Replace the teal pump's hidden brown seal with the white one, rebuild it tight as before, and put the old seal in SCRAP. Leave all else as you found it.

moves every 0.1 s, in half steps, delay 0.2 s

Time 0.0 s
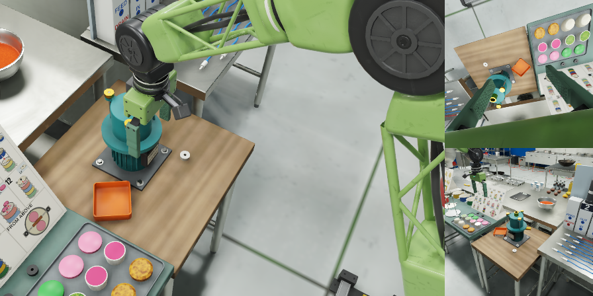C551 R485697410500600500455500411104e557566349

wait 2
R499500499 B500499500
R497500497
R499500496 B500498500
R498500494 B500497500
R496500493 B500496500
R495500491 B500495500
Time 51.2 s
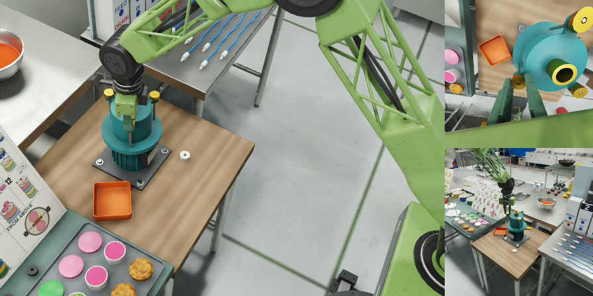C551 R469742451500600500500500600023e545598419

R500498500499432501500
R500498500499422501500
R500500500500420500500
R500500500500420500500
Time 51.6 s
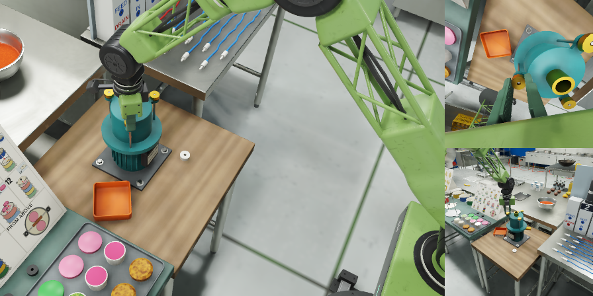C551 R469742451500600500458500591023e545598419

R500500500499420501500
R500500500499420501500
R500500500500420500500
R500500500499420499500
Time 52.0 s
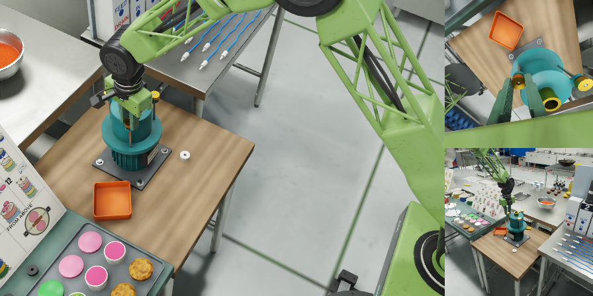C551 R469742451500600500413500550023e545598419

R500500500499420499500
R500500500500420500500
R500500500500420500500
R500500500500420500500
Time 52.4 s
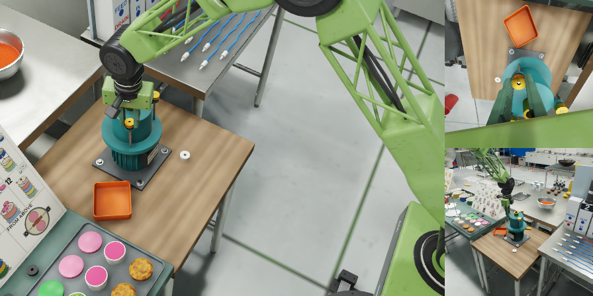C551 R469742451500600500400500491023e545598419

R500500500500420500500
R500500500500420500500
R500500500500420500500
R500500500499420499500
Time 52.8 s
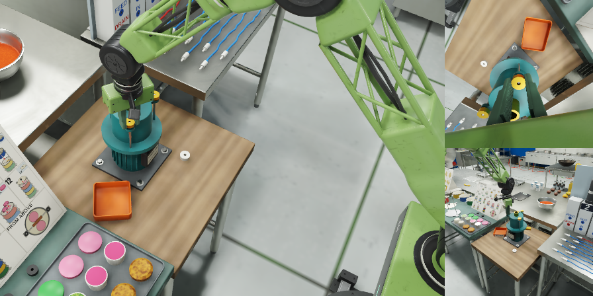C551 R469742451500600500424500435023e545598419

R500500500499420499500
R500500500500420500500
R501500501500420500500
R501500501500420500500
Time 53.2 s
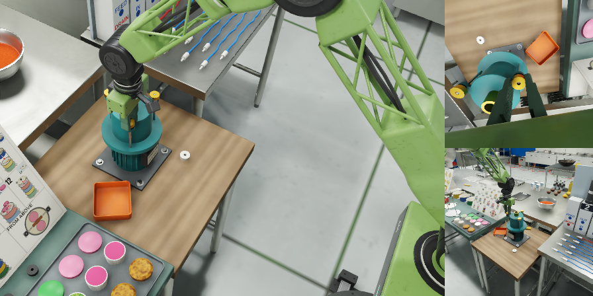C551 R469742451500600500475500403023e545598419

R500500500500420500500
R500500500500420500500
R500500500499420501500
R501500501499420499500
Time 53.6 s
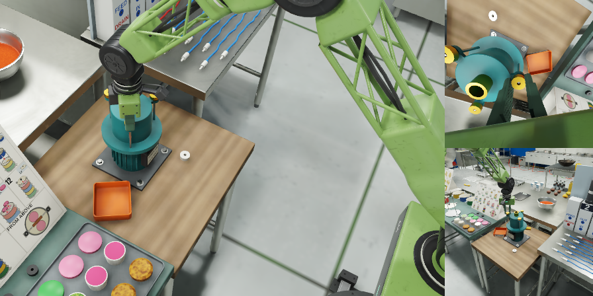C551 R469742451500600500535500406023e545598419

R501500501500420500500
R501500501500420500500
R501500501499420499500
R500496500500442500500
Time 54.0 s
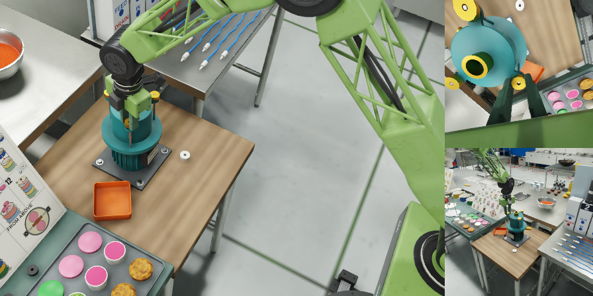C551 R469742451500600500583500444023e545598419

R500490500500474500500
R500488500
hold
hold
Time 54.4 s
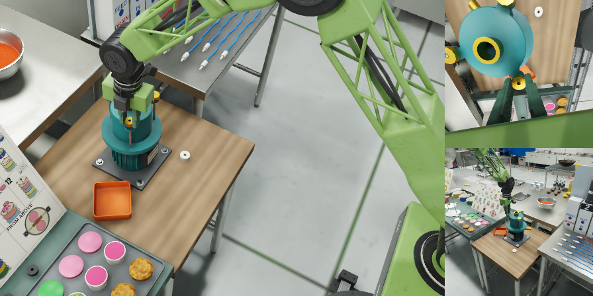C551 R469740451500600500595500468023e546597419

R500498500500502500500
R500488500500512500500
R503476500500524500500
R511468503500530500500
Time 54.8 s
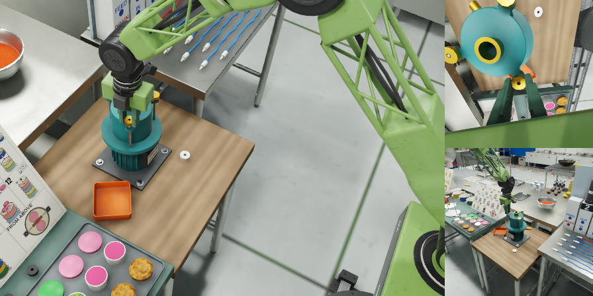C551 R469739451500600500593500464023e546597419

R521466508500534500500
R540472515500534500500
R561484521500534500500
R572500524500534500500
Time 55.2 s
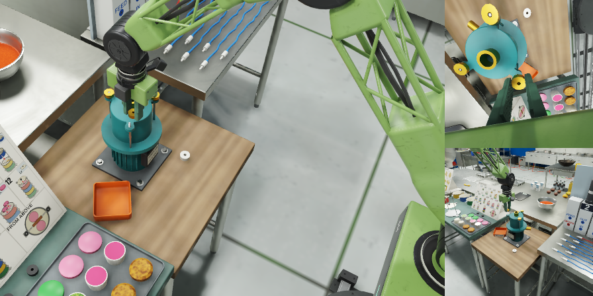C551 R474733453500600500582500442023e552591419

R575516527500536500500
R573528528500536500500
R572534527501534499500
R567544524500534497500
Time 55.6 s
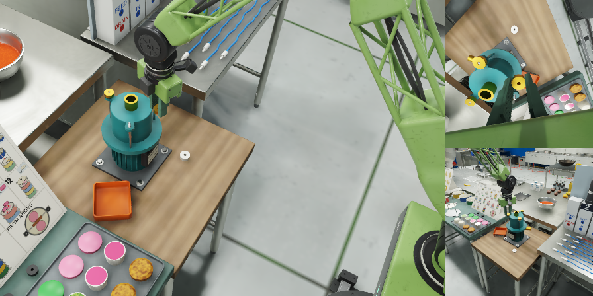C551 R490736459499600500563500422023e560587423

R562550522499534499500
R558556520500534500500
R554560519500534500500
R547566517501534499500
